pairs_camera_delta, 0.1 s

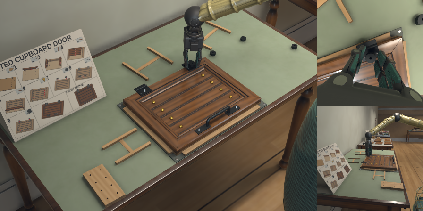R 145 -192 2035, 0 71 70, 100 -1 2, 36. Base. Camera 1361, 1 -71 -70

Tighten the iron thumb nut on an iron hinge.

position x=+0 y=+0 z=+1 rotation rx=+0.1 ry=-13.5 rz=-13.4 grip=-21 | base forward=+0 left=+0 turn_left=+0.0
